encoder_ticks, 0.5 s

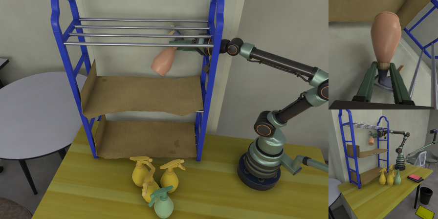R joints 63 -34 121 19 48, 197 -395 498, 43 -86 -27, 69 12 71, 29. Camera 677 314 982, -38 -62 -69, -85 52 0
2770,1663,3425,2261,2590,29

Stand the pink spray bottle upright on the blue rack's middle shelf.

2739,1767,3405,2162,2531,25
